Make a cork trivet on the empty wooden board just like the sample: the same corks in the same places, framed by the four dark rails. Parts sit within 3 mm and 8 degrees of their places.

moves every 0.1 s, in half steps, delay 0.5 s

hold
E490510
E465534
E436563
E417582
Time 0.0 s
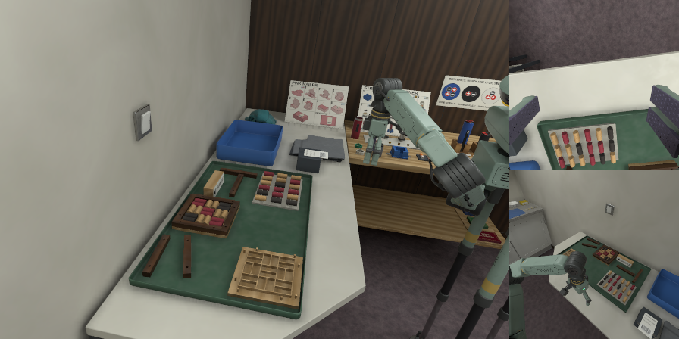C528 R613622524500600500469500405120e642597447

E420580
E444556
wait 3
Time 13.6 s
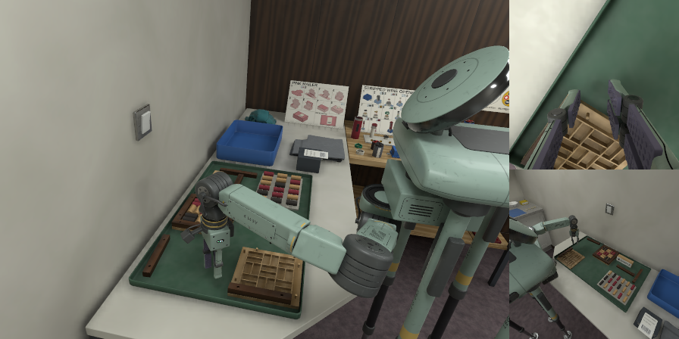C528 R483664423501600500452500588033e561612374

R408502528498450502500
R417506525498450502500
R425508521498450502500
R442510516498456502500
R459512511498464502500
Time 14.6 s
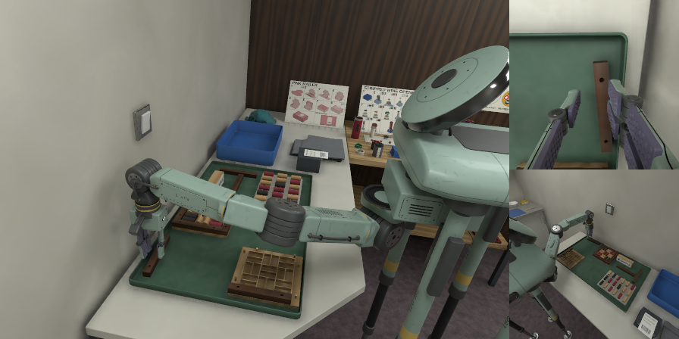C528 R439666436501600500401501516033e525614409

R498528500
R500532500
R500528500
R500522500
R500518500
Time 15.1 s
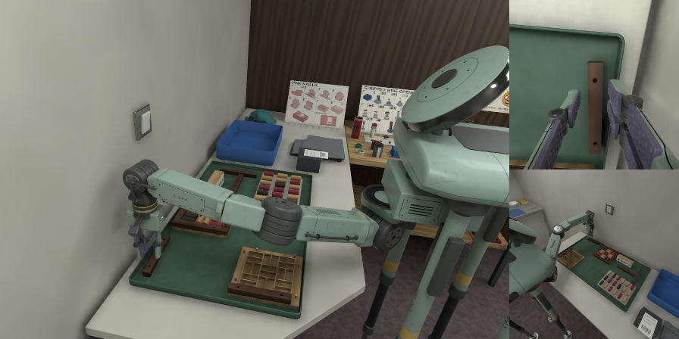C528 R437667436500600500401500510033e523615412

R500514500
R500510500
R500506500
hold
R500500500500500500486
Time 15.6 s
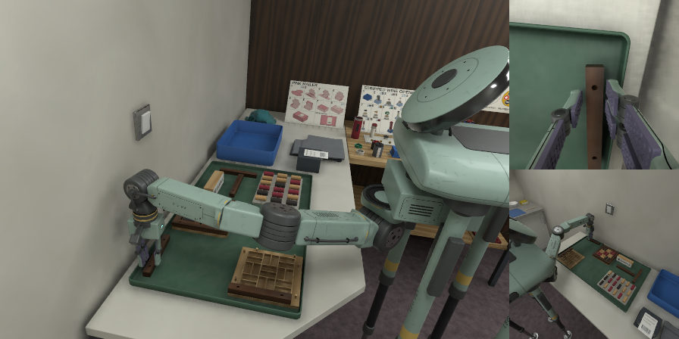C528 R437674436500600500401500510028e523618410

hold
hold
hold
hold
hold
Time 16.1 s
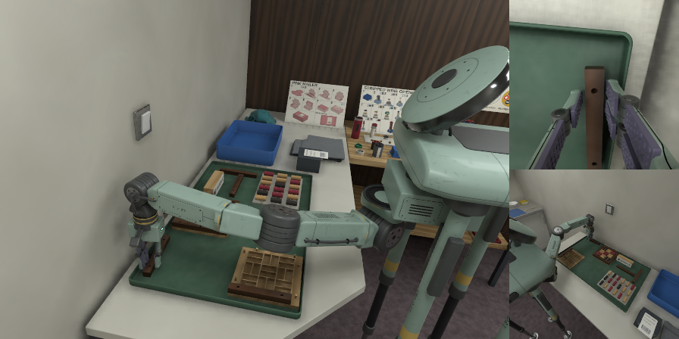C528 R437676436500600500401500510028e523619410

hold
R500500500500500500504
hold
hold
hold
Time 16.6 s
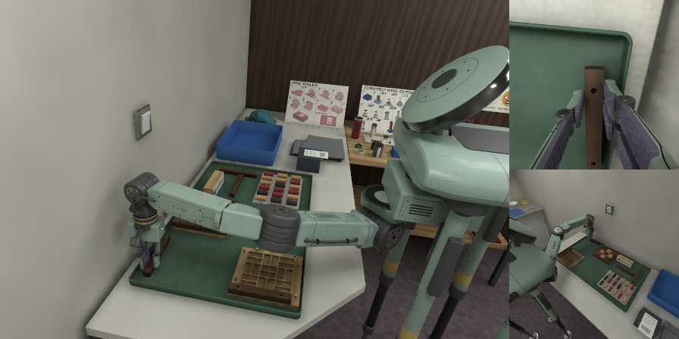C528 R437676436500600500401500510022e523619410

hold
R500476500
R504450499
R522436498
R546440494500502500500
R581460488500504500500
R613478484e578476403
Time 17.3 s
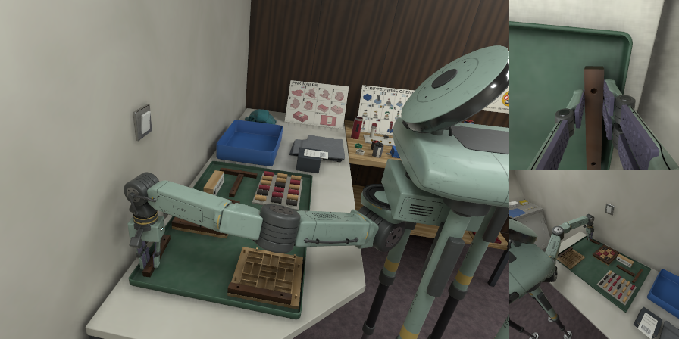C528 R437676436500600500401500510021e523619410

R627492482502502498500e584496400
R631496481502504498500e588496411
R633500483e587510418
R629500483501504496500e583520427
R621504483501504496500e581512441
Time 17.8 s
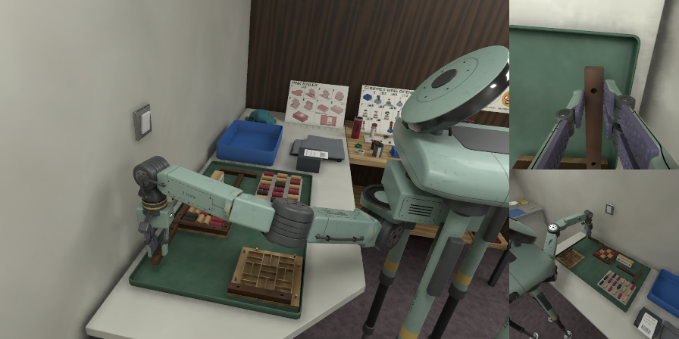C528 R447663435499600499401499512021e531610402

R607508485e577506454
R579512490500502498500
R556516494
R530512497502502498500
hold
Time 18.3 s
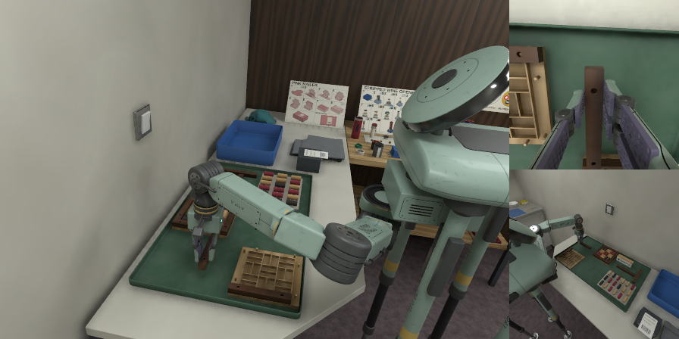C528 R481662431498600500401499515021e554611379

R500500500
hold
R500500500
R500510502
R501520504
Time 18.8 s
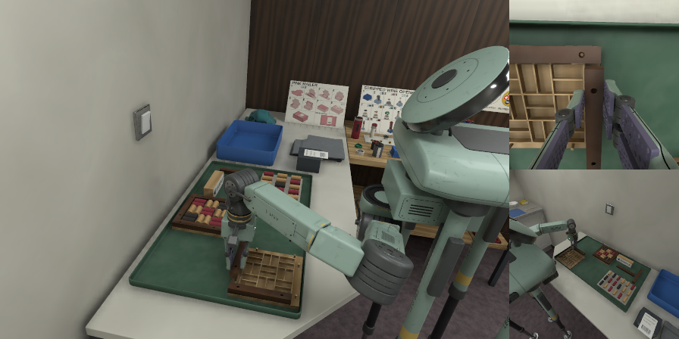C528 R500664428499600500401499517021e569612370

R500522502
R500516500
R500510498
R500506498
R500506498
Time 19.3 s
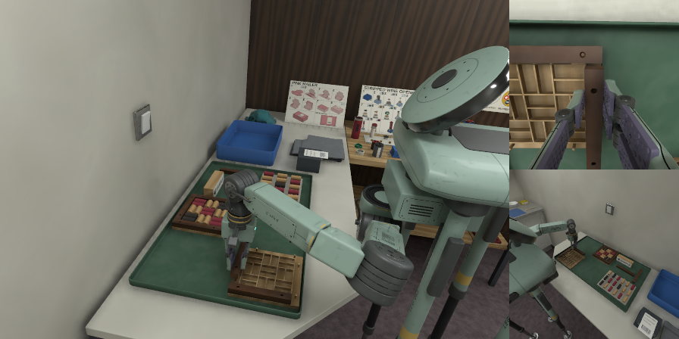C528 R500665428500600500401500517021e569612370

R500508498
R500512500
R500514500
R500512500
R500510500
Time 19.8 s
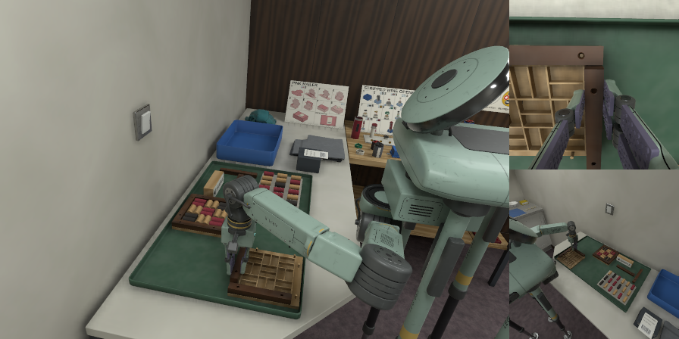C528 R500669429500600500401500517021e569614370

hold
hold
hold
R500500500500500500510
R500500500500500500505
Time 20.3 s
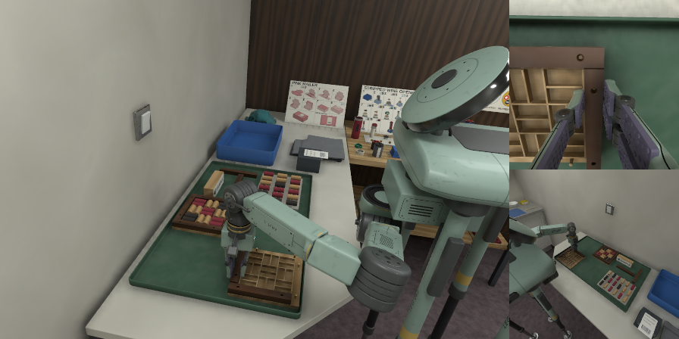C528 R500672428500600500401500517021e568615369

hold
hold
hold
hold
R500486500
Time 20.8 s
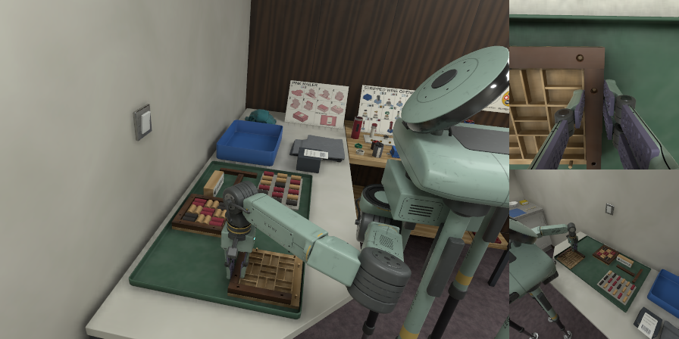C528 R500673428500600500401500517024e568615369

R498470500500502500507
R495446507500512500500
R491430520500524500500
R474430551500528500500
R458444585500528500500e420476553
R446468609500528498500e400484568
R443490614500528500500e401492574
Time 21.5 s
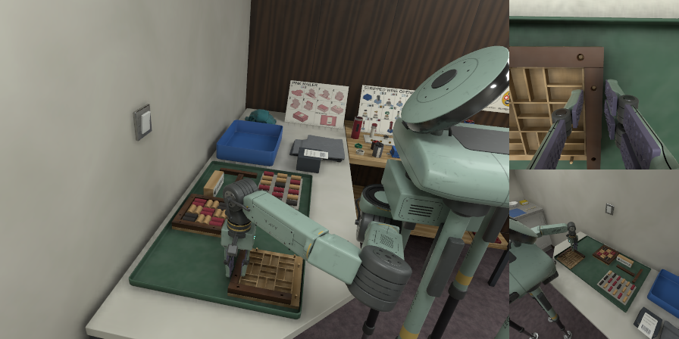C528 R500670428500600500402500518027e569614370

R448500607500528500500e412500574
R452502598500528502500
R462502574500524502500
R473500553500520502500
R486502527500512502500
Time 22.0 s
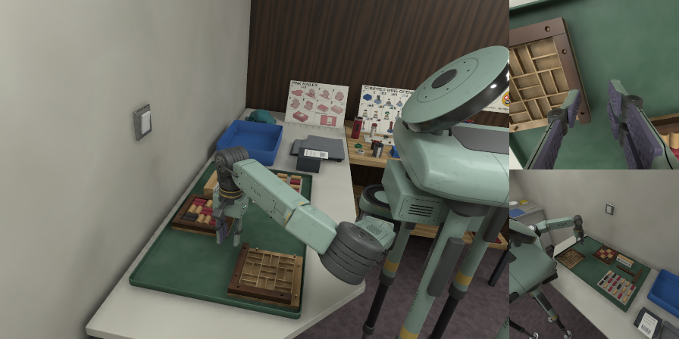C528 R492655445500600500409500541034e553608381

R495502507
hold
hold
B499499500
B498495500
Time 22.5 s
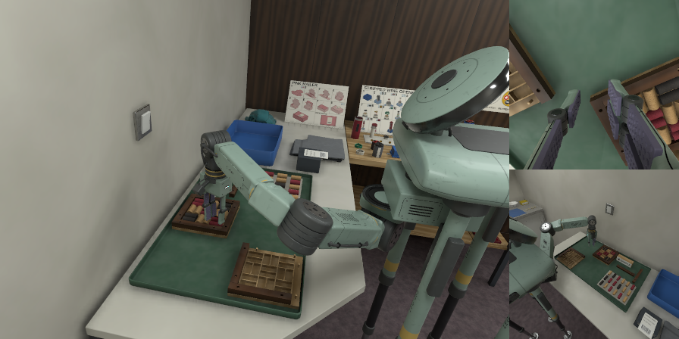C528 R480654468500600500421501561034e535608398

B497488500
B494480500
B492473499
B490467499
B489463499
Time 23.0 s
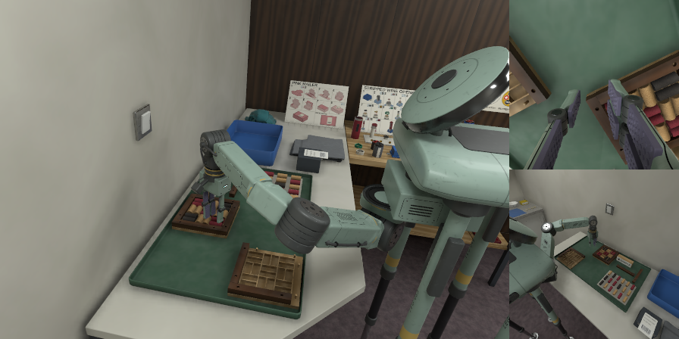C528 R480655469500600500422500562034e535608399

B489462500
B489463500
B489465500
B490470499
B493475499
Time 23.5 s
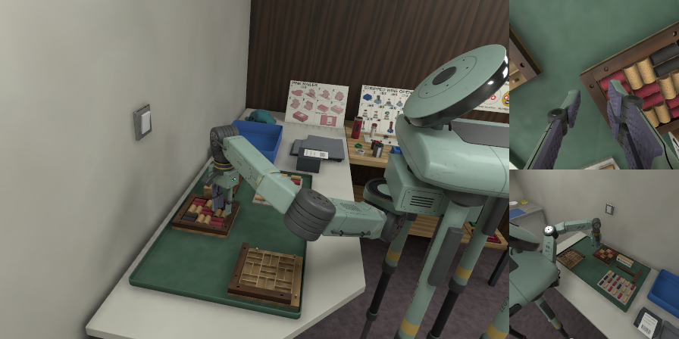C528 R486655482500600500422500562034e540608410

B495483500
B497491500
hold
hold
hold
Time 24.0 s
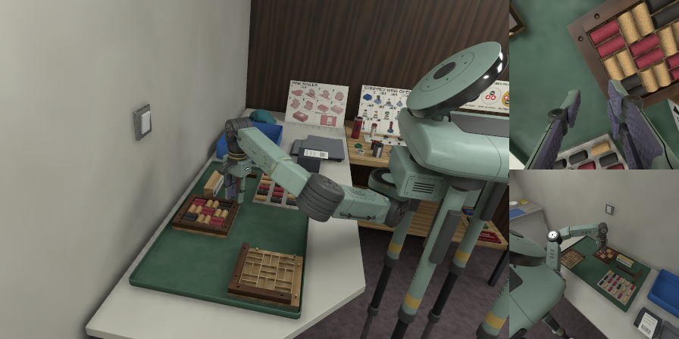C528 R495655499500600500422500563034e549608428

hold
R501500504500502500500
R499500527500516500500
R496500556500530500500
R494500591500536500500
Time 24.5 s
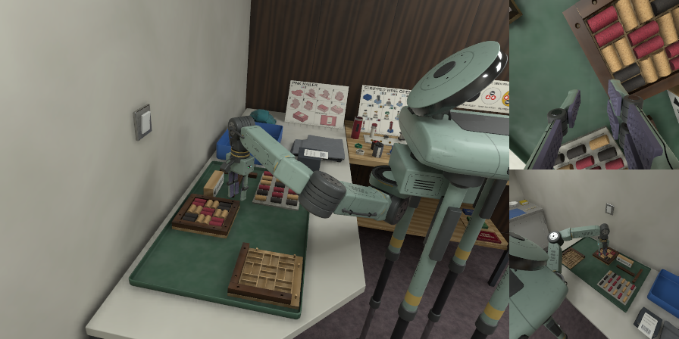C528 R496655502500600500422500563034e551608432

R494502615500538500500
R494502627500538500500
R494500627500536500500
R494500625500536502500
R494500627500538502500
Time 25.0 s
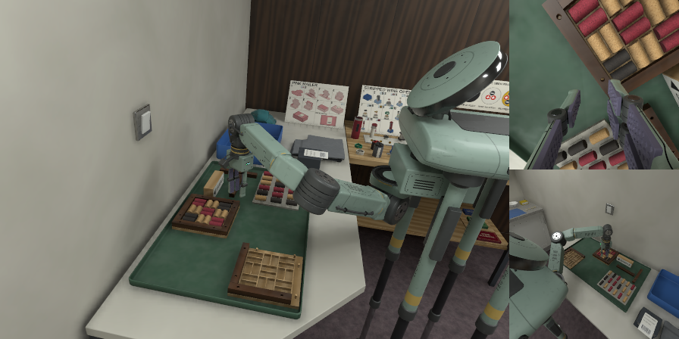C528 R496655511500600500432500573034e548609436

R493500631502538502500
R493502629502538502500
R492506627500538502500
R494514623500536502500
R494528613502536502500
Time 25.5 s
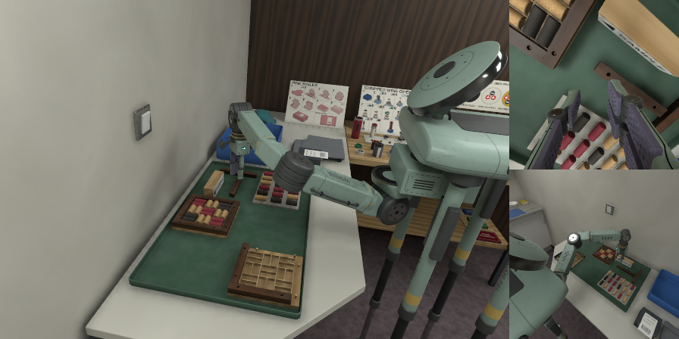C528 R494655544500600499461501592034e536610463

R494542592502536502500
R496548558500534502500
R497546529500528502500
R496528509502516502500
R498510502
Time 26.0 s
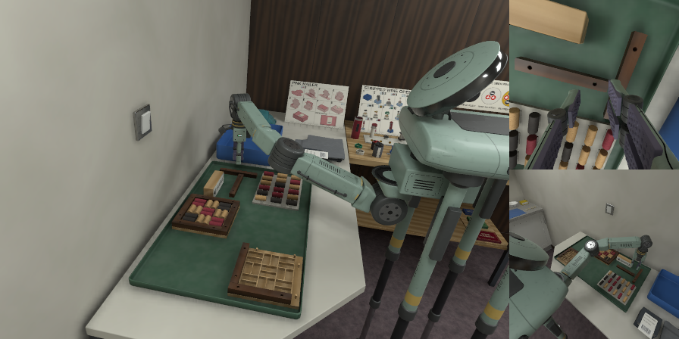C528 R493657578501600499496501600034e534613498

hold
hold
hold
hold
R498500498
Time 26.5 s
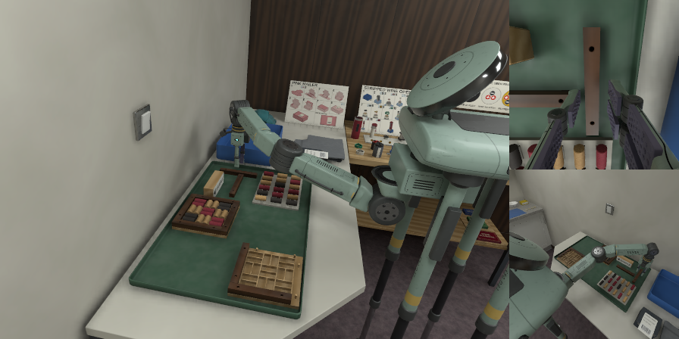C528 R492667589500600500519500598034e536620512

hold
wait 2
R498516498500500500497
R497532496
R497538496
R500532500
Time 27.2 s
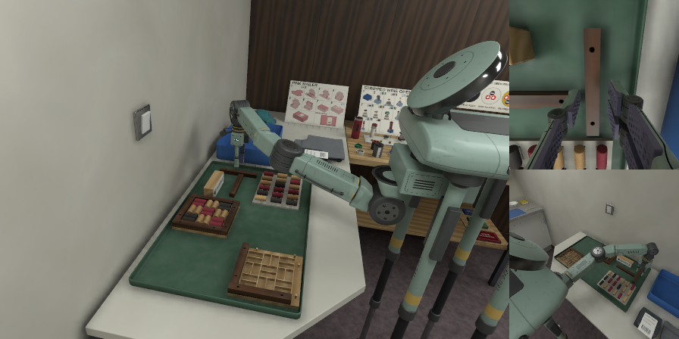C528 R492666589500600500519500598034e535620512

R502524500
R500518500
R500512500
hold
R500500500
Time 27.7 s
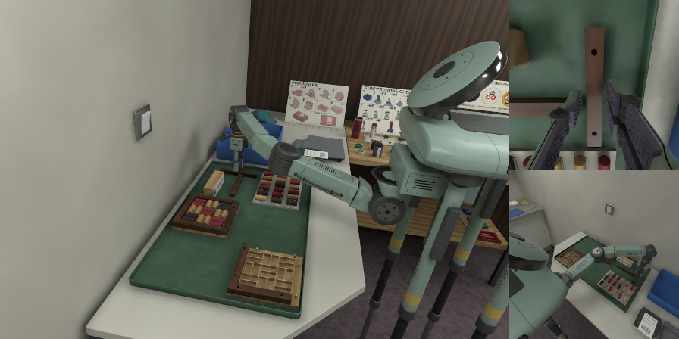C528 R491673589500600500519500598031e534623510

R500498500500498500484
hold
R500500500
hold
hold
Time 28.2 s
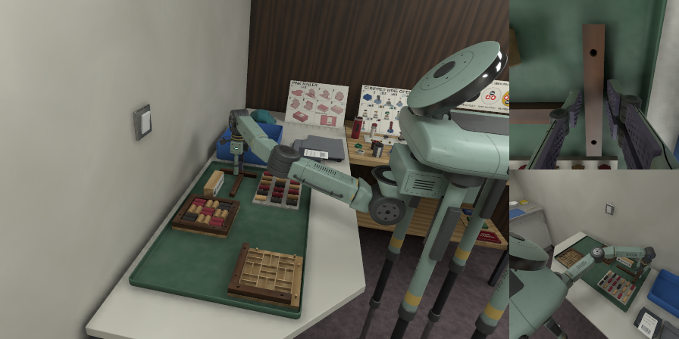C528 R491676589500600500519500598031e534625509

hold
hold
R500500500500500500504
hold
hold
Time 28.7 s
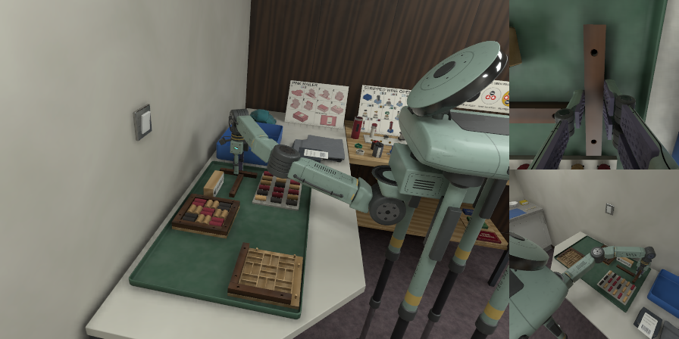C528 R491676589500600500518500598022e534624510

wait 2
R500480500
R500458500
R500434500
R501422496
R506432477
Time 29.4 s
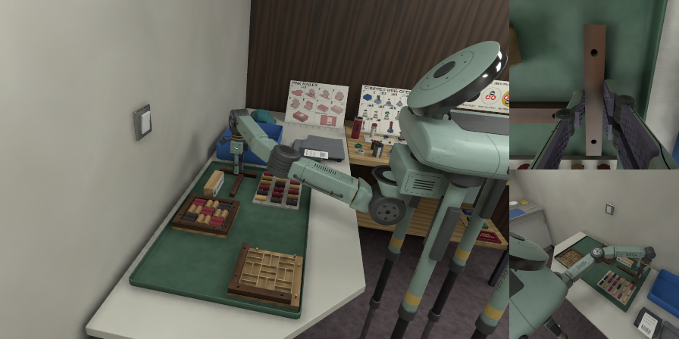C528 R491676589500600500518500598021e534624509

R513452449
R522474417
R527488391e479490374
R530496383
R531498381
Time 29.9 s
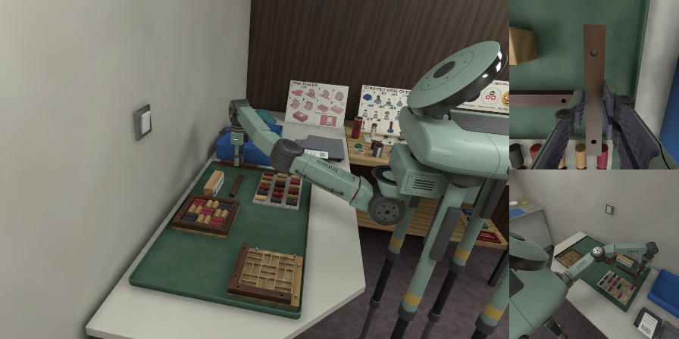C528 R491663588500600500518500598021e536619511

R533500378
R533500380
R531500381
R532500383
R531500379
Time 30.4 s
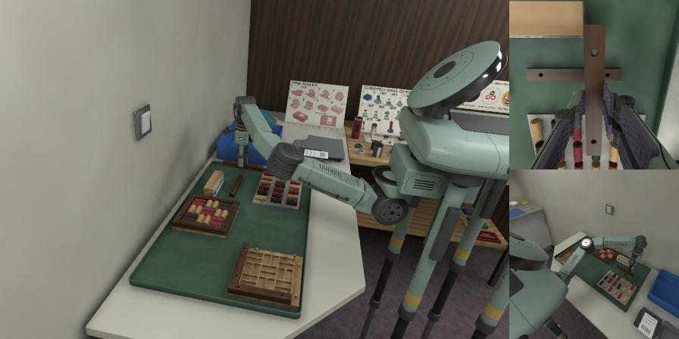C528 R497656566499600501518500598021e532614484

R531500379
R533500378e555516397
R532500383e560520404
R531502381e569520406
R531500381e584502412
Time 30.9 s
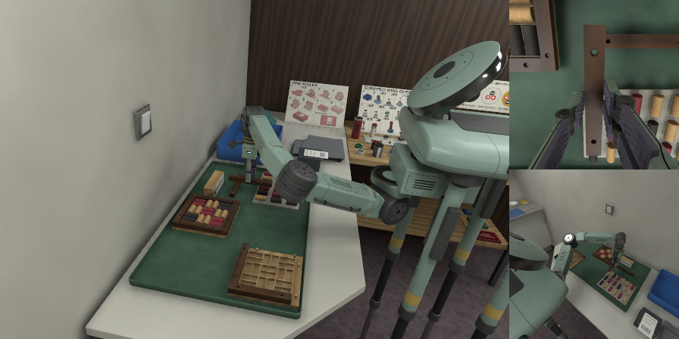C528 R506656534499600501518500598021e539613451

R531500381e595488420
R533500378
R533504378e606494434
R530508383e606494444
R528514393
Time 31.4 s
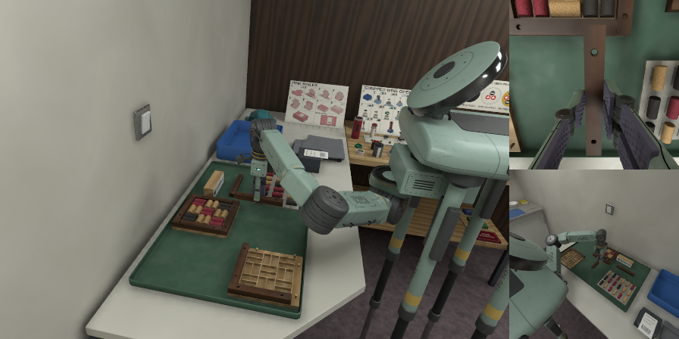C528 R515656502499600500518500598021e555616423

R525524410
R515532438e557510478
R510534464e543486492
R503522485498500500500
R501508496
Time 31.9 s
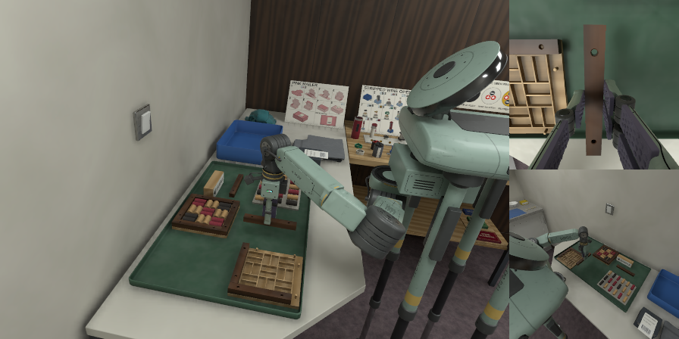C528 R523657470500600500518500598021e582615404

hold
hold
R504510499
R506520501500498500500
R504522501
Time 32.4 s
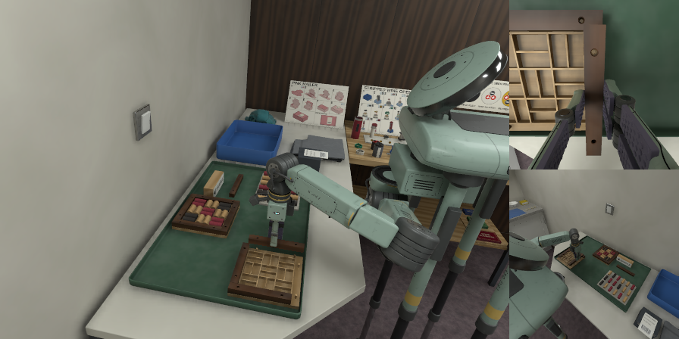C528 R527664455500600500518500598021e596617399

R502516500
R498512500
R496508501
R498506500
R500508500
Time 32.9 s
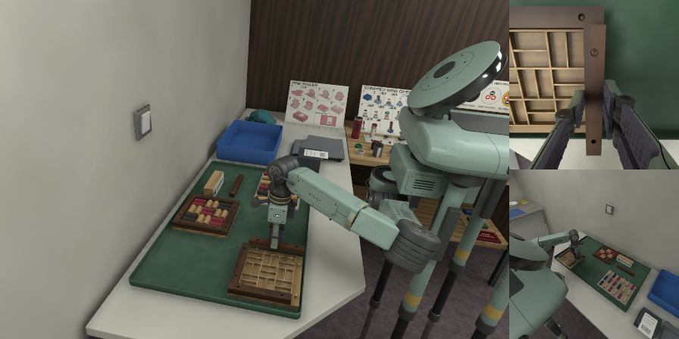C528 R528667455500600500517500598021e597618398

R500512500
R500514500
R500512500
R500508500
R500504500
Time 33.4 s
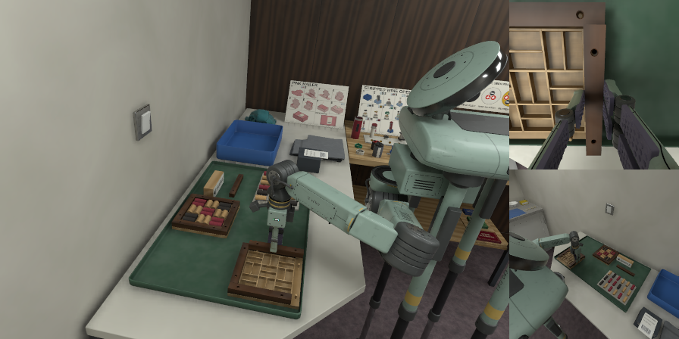C528 R528670455500600500517500599021e597619398

hold
R500500500
hold
R500500500500500500510
R500500500500500500505
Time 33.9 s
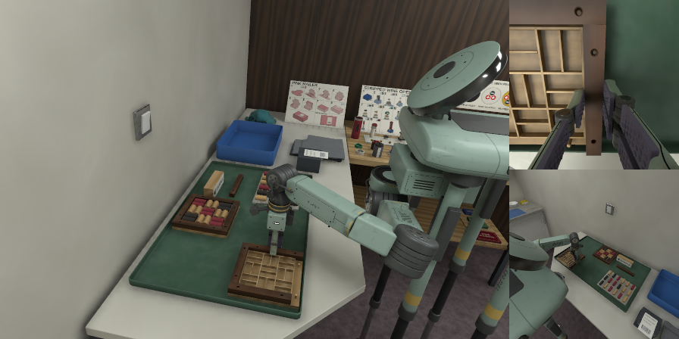C528 R528673455500600500517500599021e596621397

hold
hold
hold
hold
R500486500
R499472504500502500507
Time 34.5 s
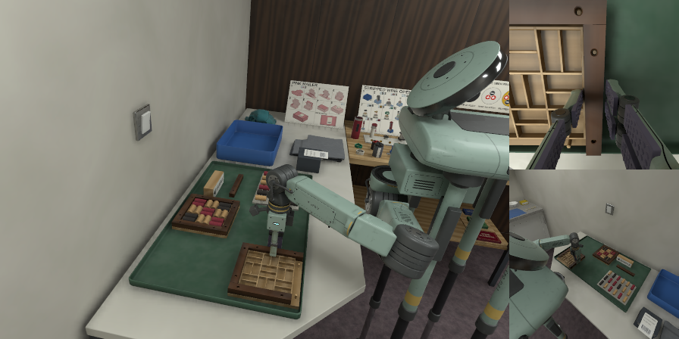C528 R528673455500600500517500599027e596621397

R492462524500518500500
R485462550500536500500
R474472580500542500500
R468486605500544500500
R464496616500544500500
R464500618500544500500
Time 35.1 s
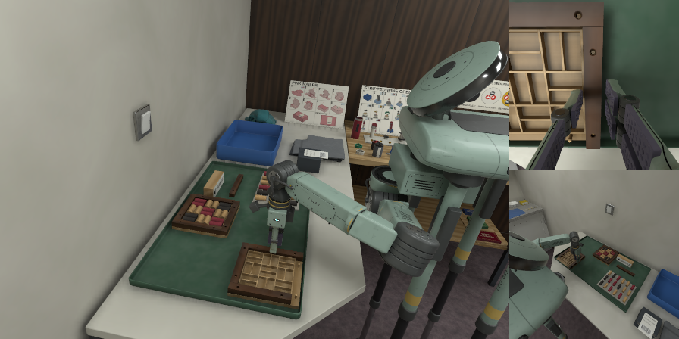C528 R528669456500600500519500598031e596619398

R462502619500544500500
R464502618500542502500
R464500618502542502500
R463500620502544502500
R462500619500544500500
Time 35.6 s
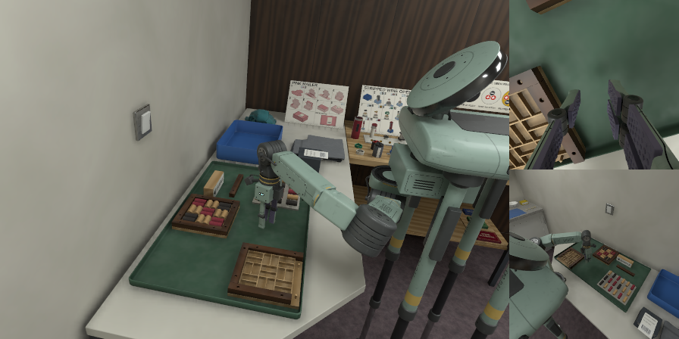C528 R520664481500600500556500583034e575616407

R462500617500542502500
R464500616502542502500
R462502619502544502500
R462502617502544502500
R464502614500542502500
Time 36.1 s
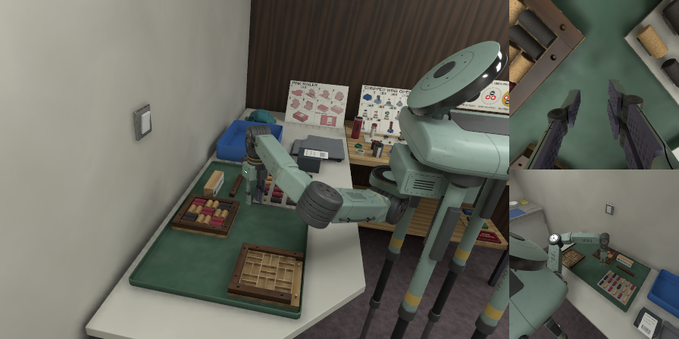C528 R510664513500600499584500554034e550615430

R465504608500544502500
R469508597502544502500
R474512572502538502500
R483514550502530502500
R490510522500516502500
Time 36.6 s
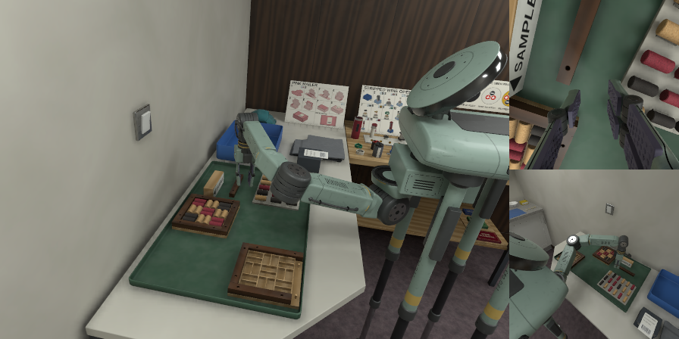C528 R500664545501600500599499517034e535616459

R495504505500506502500
hold
hold
R500516498500500500497
R500532498
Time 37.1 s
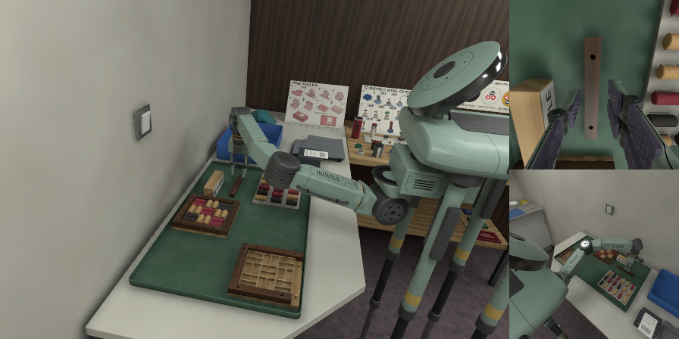C528 R494666565501600500599499483034e531620484

R500538498
R500532500
R500524500
R500518500
R500510500
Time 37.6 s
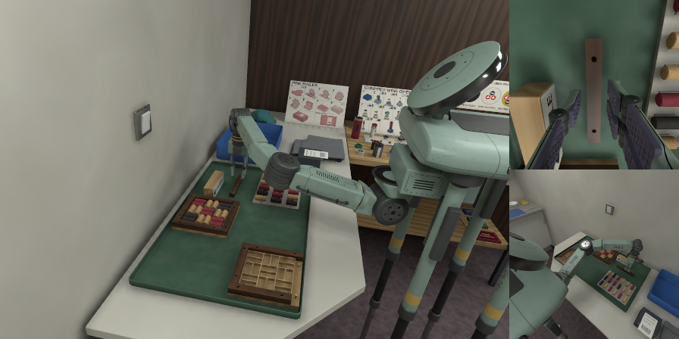C528 R494669565500600500598500482031e530621484

hold
hold
R500500500500500500484
hold
hold
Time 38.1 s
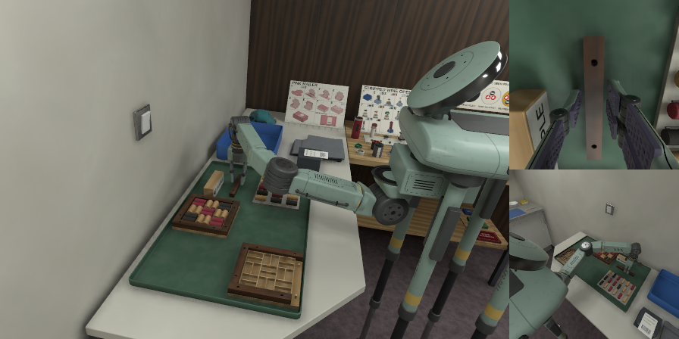C528 R493676565500600500598500482031e529624483

hold
hold
hold
hold
R500500500500500500504
hold
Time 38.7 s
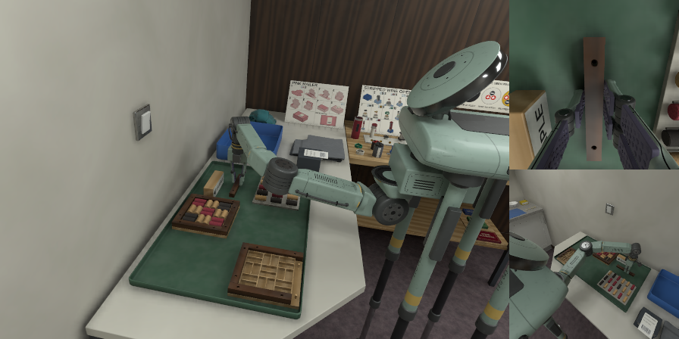C528 R493676565500600500598500482022e529625483

hold
hold
hold
R500480500
R500458500
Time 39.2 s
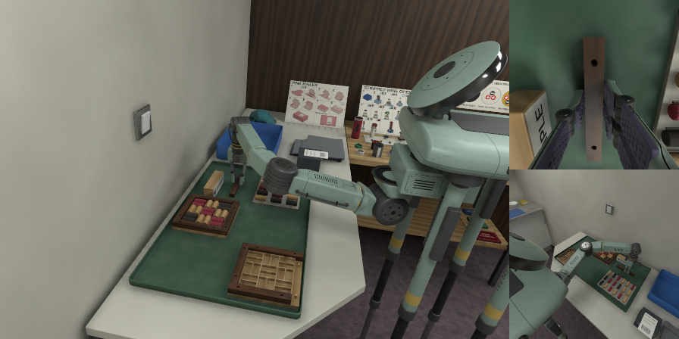C528 R493676565500600500598500482021e529625483

R500434500
R502424498
R508430476
R519450448
R531472415
R542488393
R544496382e522506376
